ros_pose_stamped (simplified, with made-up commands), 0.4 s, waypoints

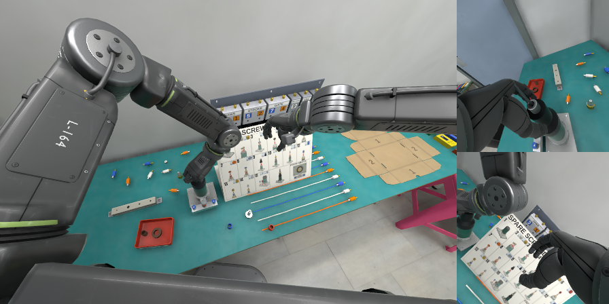R 461 -101 332, 0 0 -100, 86 50 0, 40, tips 12 13 105, 20 66 105, 5 65 105, -8 34 56, -18 33 50. L 422 138 192, 16 17 -97, 75 -66 1, 46, tips 12 -10 104, 20 -69 105, 5 -69 105, -8 -34 55, -18 -33 50. Base. Head 4 52. Camera 129 4 699, 61 5 -79, 8 -100 0
right_pose: {position: {x: 0.4615, y: -0.1010, z: 0.3315}, orientation: {x: -0.499, y: -0.867, z: -0.001, w: 0.001}}
right_gripper: {position: 0.0399}
right_thumb: {thumb_x: 0.0123, thumb_y: 0.0130, thumb_z: 0.1047}
right_index: {index_x: 0.0198, index_y: 0.0657, index_z: 0.1052}
right_middle: {middle_x: 0.0052, middle_y: 0.0653, middle_z: 0.1054}
right_ring: {ring_x: -0.0084, ring_y: 0.0339, ring_z: 0.0557}
right_little: {little_x: -0.0182, little_y: 0.0328, little_z: 0.0505}
left_pose: {position: {x: 0.4219, y: 0.1379, z: 0.1919}, orientation: {x: -0.905, y: -0.408, z: -0.106, w: 0.045}}
left_gripper: {position: 0.0460}
left_thumb: {thumb_x: 0.0123, thumb_y: -0.0102, thumb_z: 0.1045}
left_index: {index_x: 0.0198, index_y: -0.0688, index_z: 0.1051}
left_middle: {middle_x: 0.0053, middle_y: -0.0688, middle_z: 0.1048}
left_ring: {ring_x: -0.0081, ring_y: -0.0343, ring_z: 0.0553}
left_little: {little_x: -0.0180, little_y: -0.0331, little_z: 0.0496}
base: {forward: 0.0000, left: 0.0000, turn_left: 0.000}
head: {pan: 0.076, tilt: 0.908}

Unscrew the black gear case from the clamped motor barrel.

right_pose: {position: {x: 0.4617, y: -0.1012, z: 0.3314}, orientation: {x: -0.499, y: -0.867, z: -0.001, w: 0.001}}
right_gripper: {position: 0.0398}
right_thumb: {thumb_x: 0.0123, thumb_y: 0.0132, thumb_z: 0.1049}
right_index: {index_x: 0.0198, index_y: 0.0658, index_z: 0.1055}
right_middle: {middle_x: 0.0051, middle_y: 0.0655, middle_z: 0.1054}
right_ring: {ring_x: -0.0084, ring_y: 0.0338, ring_z: 0.0553}
right_little: {little_x: -0.0180, little_y: 0.0329, little_z: 0.0505}
left_pose: {position: {x: 0.4230, y: 0.1392, z: 0.1932}, orientation: {x: -0.936, y: -0.330, z: -0.114, w: 0.038}}
left_thumb: {thumb_x: 0.0121, thumb_y: -0.0103, thumb_z: 0.1045}
left_index: {index_x: 0.0206, index_y: -0.0691, index_z: 0.1051}
left_middle: {middle_x: 0.0054, middle_y: -0.0687, middle_z: 0.1048}
left_ring: {ring_x: -0.0081, ring_y: -0.0343, ring_z: 0.0547}
left_little: {little_x: -0.0175, little_y: -0.0333, little_z: 0.0490}
base: {forward: -0.0001, left: -0.0001, turn_left: 0.000}
